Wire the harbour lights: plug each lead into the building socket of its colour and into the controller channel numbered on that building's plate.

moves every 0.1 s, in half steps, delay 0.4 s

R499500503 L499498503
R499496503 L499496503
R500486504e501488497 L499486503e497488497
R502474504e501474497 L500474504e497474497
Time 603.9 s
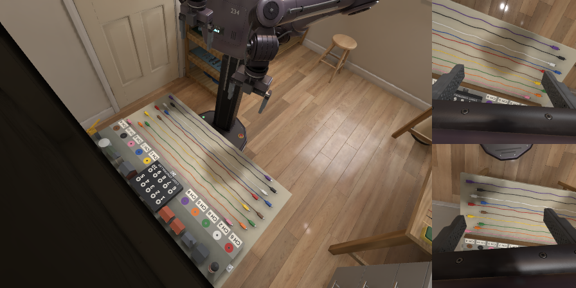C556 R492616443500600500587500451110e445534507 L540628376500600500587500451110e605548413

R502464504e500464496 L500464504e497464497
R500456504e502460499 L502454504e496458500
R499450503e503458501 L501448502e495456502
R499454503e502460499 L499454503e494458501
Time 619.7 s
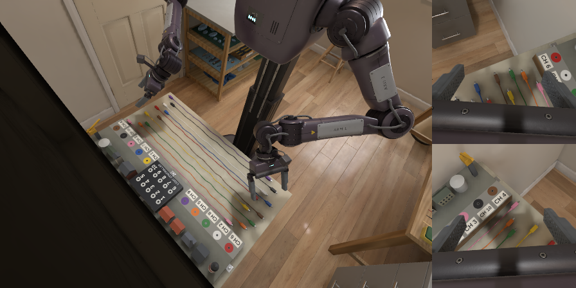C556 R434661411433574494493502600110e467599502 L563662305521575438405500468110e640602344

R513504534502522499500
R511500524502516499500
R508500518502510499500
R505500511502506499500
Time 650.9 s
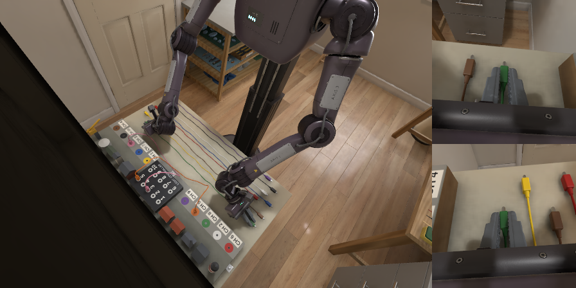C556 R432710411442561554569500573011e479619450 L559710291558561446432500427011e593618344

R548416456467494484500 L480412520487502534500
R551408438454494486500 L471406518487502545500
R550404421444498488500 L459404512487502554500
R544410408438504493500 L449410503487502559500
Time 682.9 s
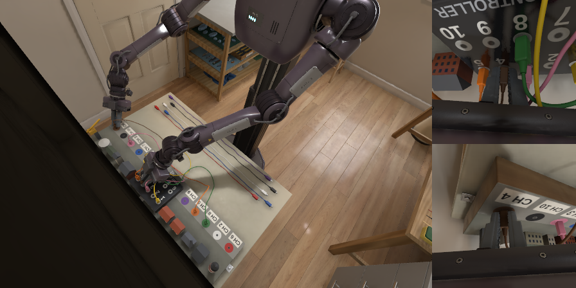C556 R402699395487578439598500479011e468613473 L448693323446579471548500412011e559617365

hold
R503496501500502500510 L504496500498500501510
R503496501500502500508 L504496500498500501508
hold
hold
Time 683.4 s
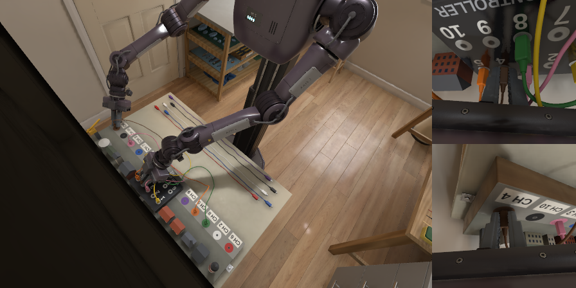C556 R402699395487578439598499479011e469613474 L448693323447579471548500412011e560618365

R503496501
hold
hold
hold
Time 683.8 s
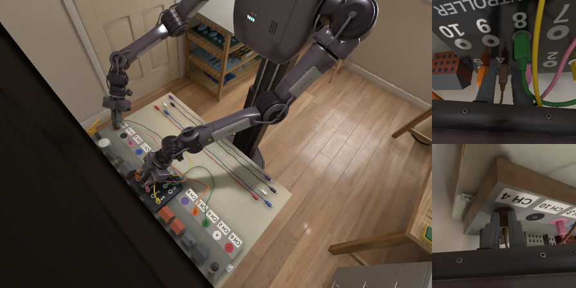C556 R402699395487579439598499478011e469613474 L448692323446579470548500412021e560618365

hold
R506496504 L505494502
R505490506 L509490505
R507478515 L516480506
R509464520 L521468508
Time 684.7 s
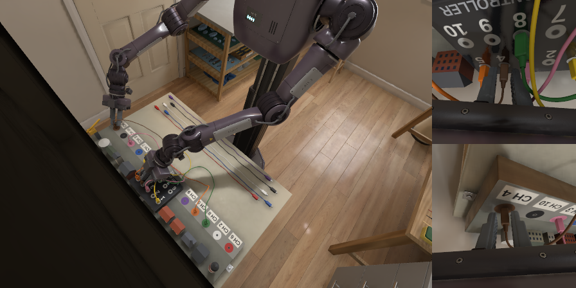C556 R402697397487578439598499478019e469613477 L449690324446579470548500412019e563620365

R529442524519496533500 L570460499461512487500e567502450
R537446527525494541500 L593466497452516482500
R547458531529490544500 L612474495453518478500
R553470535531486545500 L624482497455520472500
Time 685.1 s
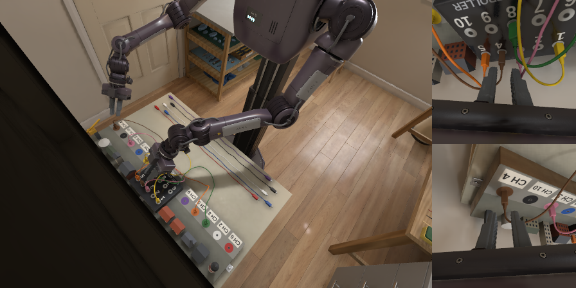C556 R403684402482579442597506478019e472611490 L455680326447578466546493412019e572624365

R555484539532482542500 L628492497459522463500
R553494540534480537500 L627496495465522457500
R550500539538478531500 L627500495478520451500
R550498537541476528500 L626500493489516446500
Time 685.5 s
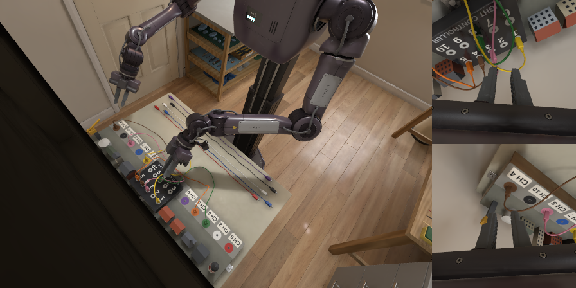C556 R411673408461580455592537487019e477606505 L474672326452570448533459415019e590622351

R550498539545474521500 L627500495498512442500
R553500540547476516500 L627500495504510441500
R553510540549480511500 L628510497509506441500
R552524538553484505500 L628524497513504441500
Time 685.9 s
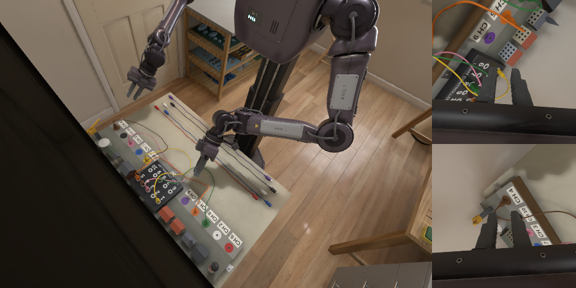C556 R422671417444577469577562514019e477596515 L503671326464570438502434425019e603611335

R549540535555490501500 L621542496513502441500
R545556532555496499500 L612556495513502441500
R537566527554502498500 L590564495510504440500
R529570520556506497500 L567570498509506441500
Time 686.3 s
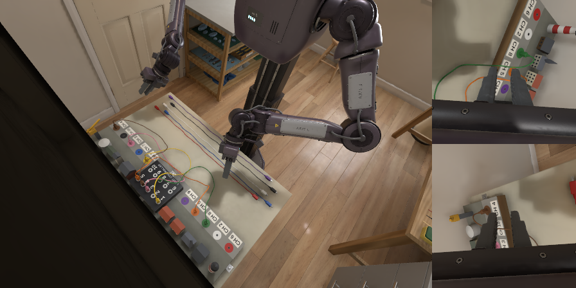C556 R434672426438577486564559549019e472590515 L531672325493581442468443425019e618608336

R521570512554510498500 L539570500506508445500
R511564506548512498500 L520566500501510449500
R508556503537512499500 L507554501497512460500
R505544502526510499500 L501542502497510473500
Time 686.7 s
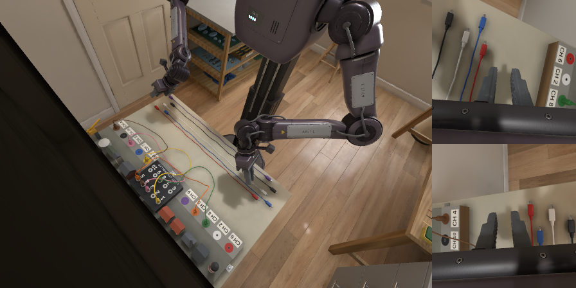C556 R443684433438577517561533572019e469599503 L555684324529582450445471422019e624612344

R503528503515504500500 L501528502498506486500
R503514501507502501500 L502514504499504494500
R503504501 L503504503
hold
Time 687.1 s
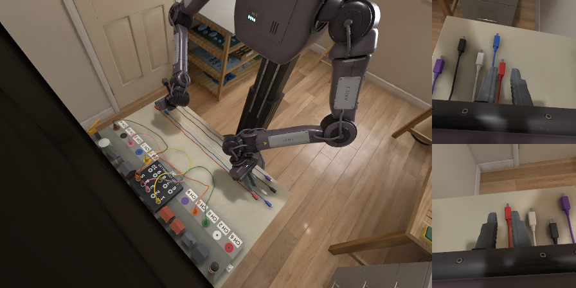C556 R445698434442566548568506574019e474615485 L560698324554566447433496426019e610619347

hold
hold
hold
L501500502
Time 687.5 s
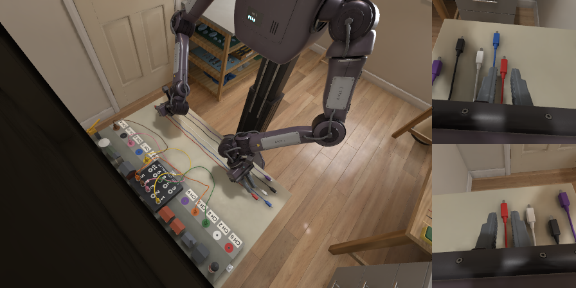C556 R446702434443561555569500572019e476618479 L560702324557561445430500428019e605620348

L499500503
hold
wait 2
R499500503 L504502498
R496504506 L506504495
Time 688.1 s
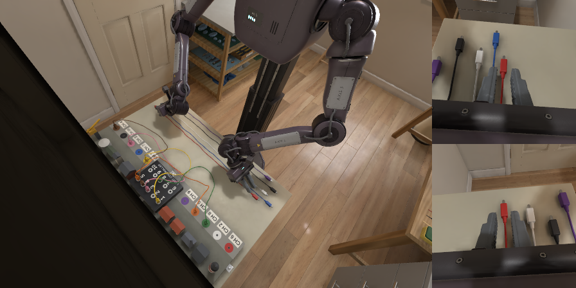C556 R446702434443562555569500572019e476618479 L560703324557561445430500428019e605620348

R491510513 L512510488
R484516518 L519516483
R480520520 L522520481
R482522519 L520522482
R489522514 L514522487
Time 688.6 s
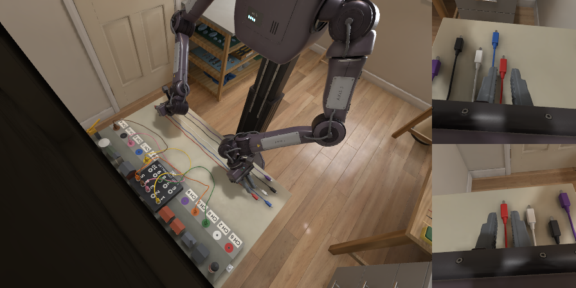C556 R445703435443562555569500572019e476618480 L560703324556562445430500428019e605620348

R494518507 L508518494
R499512503 L504512498
R501506502 L502506499
L502506499
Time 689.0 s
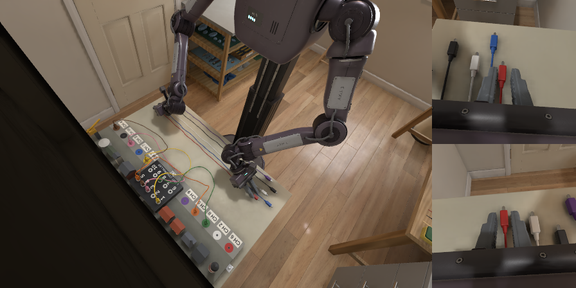C556 R441707439443562555569500572019e476617480 L564708319557561445430500428019e606620348

R503504501499498498500
R503504501499498498481 L502506499499500503481
hold
L502504499501500502500
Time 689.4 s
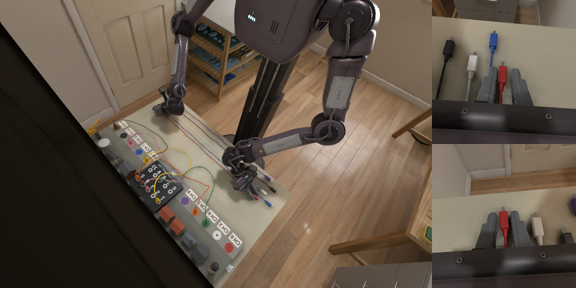C556 R440710440443561555570500572019e477618479 L565710319557561445430500428019e605621349

hold
hold
hold
hold
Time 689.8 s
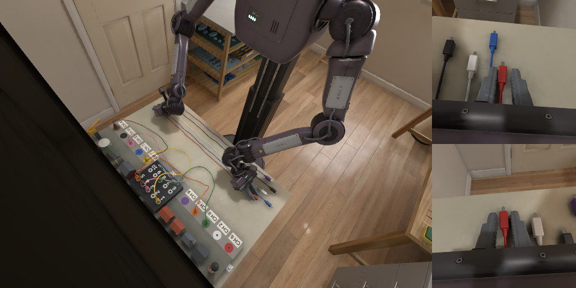C556 R440710440443562554569500572019e477618479 L565710319557561445431500428019e605621349

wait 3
R502498499 L503500501
R504490498 L503490501
R509468491497500497500 L504468500499500503500
R518446485494498496500 L504446500499502507500
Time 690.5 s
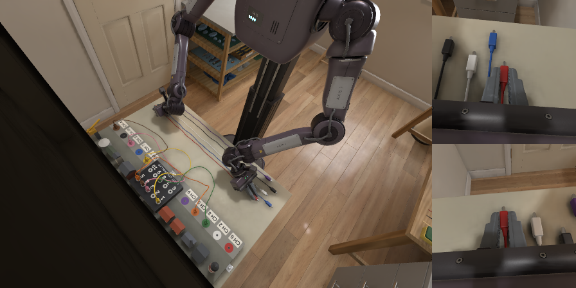C556 R440710440443561555569500572011e476618479 L565710318557561445431500428011e605621349

R532424473487496491500 L507424497498508514500
R544412461478496486500 L506410493495510522500
R548406441467494484500 L503406488494512531500
R551406422458492484500 L495406480493516538500
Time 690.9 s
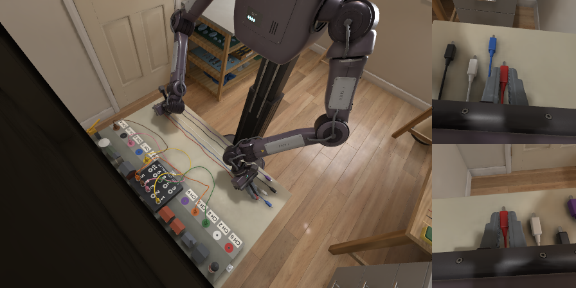C556 R441706438444564553569500573011e476617481 L565706318556562445430499428011e607620348

R548410406451494489500 L487410471491516544500
R543420395446498496500 L481420463493512547500
R537442387444502501500 L474444457495508548500
R532464382445506505500 L470464452495506548500e542464505
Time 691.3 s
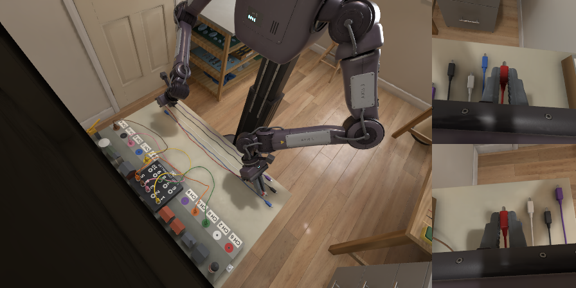C556 R451686427450579535566508575011e478614493 L565686316537570439426482435011e622609339

R531482383447510509500 L468482453495502548500
R528494387450512511500 L470492452499496547500
R529502388452516511500 L470498452503492545500
R530502386452522511500 L470500452506488543500
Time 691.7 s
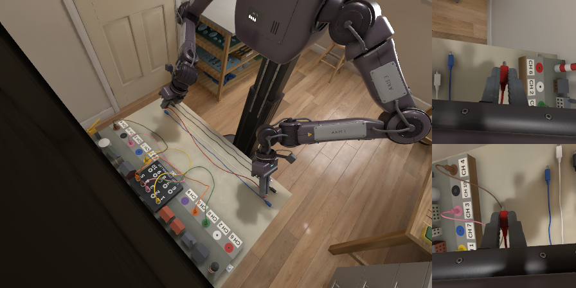C556 R460671403451587501566536566011e481615494 L560671307505574433433453442011e637592333

R530500386454524510500 L470500452511484543500
R529498384453526508500 L470500452517482543500
R531500383454530501500e537508373 L469500450522480538500
R530498381455532494500e565526392 L468498453527480536500
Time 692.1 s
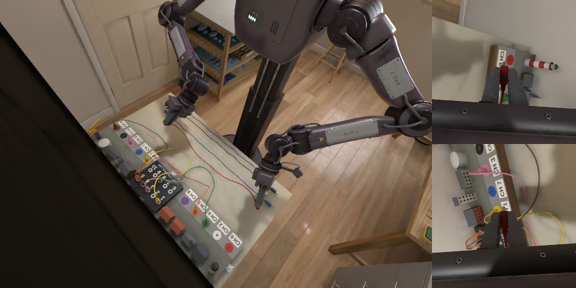C556 R466670378442578475567562539011e465609476 L553669296482572433456433440011e644590338

R530498386458532486500 L466496454531480534500
R523498391461530476500 L466498454534480531500
R514506404465524465500 L467506456537482527500
R504512417468518458500 L467514460540486526500
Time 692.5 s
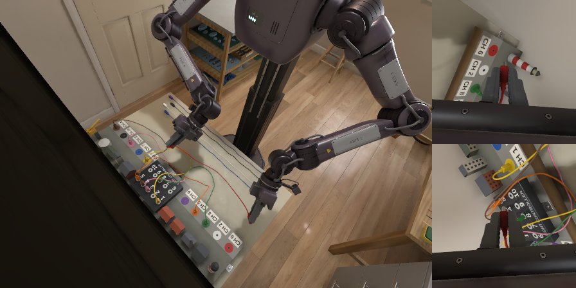C556 R473670350433565464569572500011e464606446 L546670284469573440487434426011e644595342

R497522440472512453500 L471526469540490526500
R491530460476508452500 L477538478540490526500
R489534481479504454500 L484546490537492523500
R493536494482500460500 L491548495531496521500
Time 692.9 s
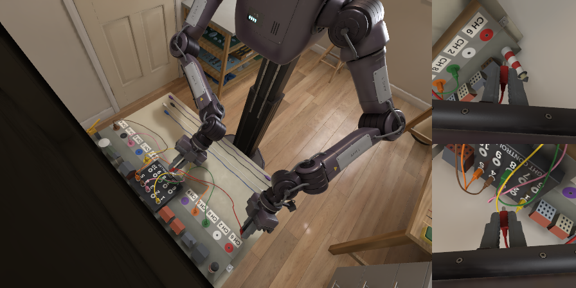C556 R477670326438567459578552466011e482613431 L539671273458579455512456411011e636604344

R495536502486500469500 L497548499524498515500
R497532503490498478500 L499544503516498510500
R500522504494498487500 L502534504507500506500
R498514505 L502522504503500501500
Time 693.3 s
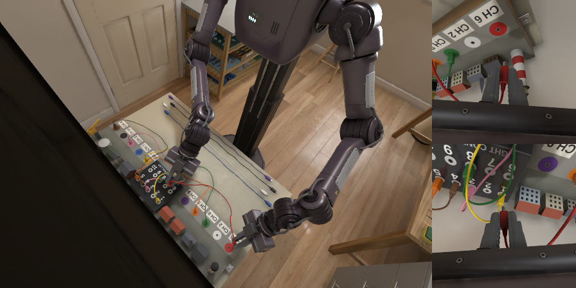C556 R476676317461577450588515455011e494620434 L534680268445580476524488404011e623610341

R498508505 L503510503
hold
hold
L499496503
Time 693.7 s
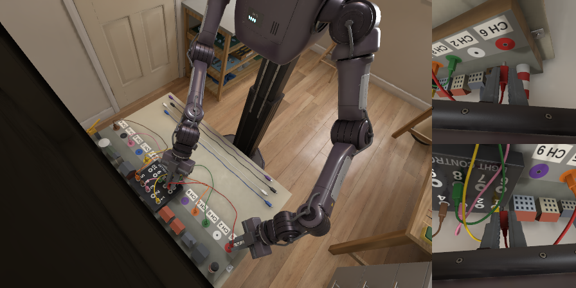C556 R475683317473579445589499455011e499623437 L533690268440578485525500403011e615612339

hold
hold
hold
hold
hold
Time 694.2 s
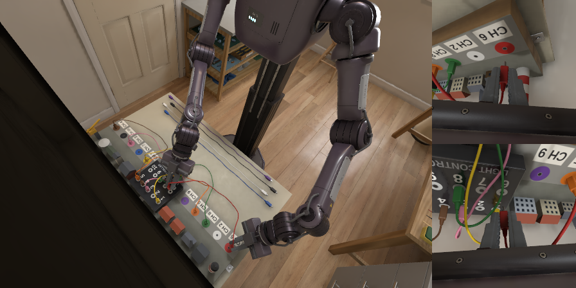C556 R475684317473579445589500455011e499623436 L534691268440579484525500403011e615612339

R500498504 L501496506
hold
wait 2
R499500503 L501500502
R499504503 L501504502
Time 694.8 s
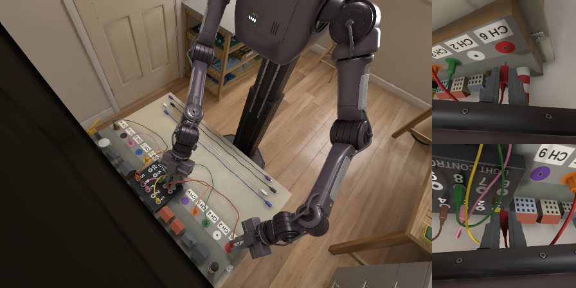C556 R475684317472579445589500455011e499623437 L534690268440579484525500403011e615612339

R500512504 L500510504
R502518504 L500518504
R502520504 L500520504
R501520502 L500518504
R500514504 L502514504
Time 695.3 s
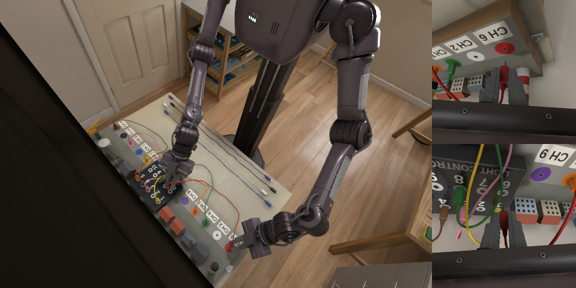C556 R475684317472579445589500455011e499623436 L534691268440579484525500403011e614612339

R500508504 L501508502
R502508504 L502506504
R502510505502500499500 L502510505499500498500
R502520510504500498500 L505520506500500496500
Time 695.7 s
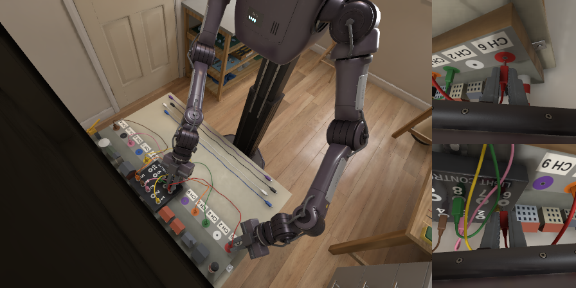C556 R475689317472579445589500455011e499623435 L534696268440579485525500403011e612613339

R503530512507500497500 L510530507503500492500
R505540515509500496500 L514536507504500489500
R507544521511500495500 L519536507504500489500
R507548521513500494500 L519542509
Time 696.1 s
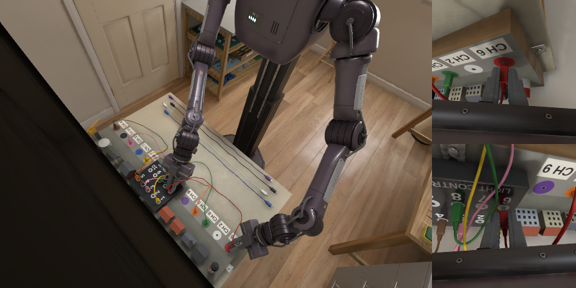C556 R475691317472578444589500455011e500622435 L534697268440578484525499403011e611613339

R508548523515500493500 L521548508505498487500
hold
hold
R507542521 L519542509503498488500
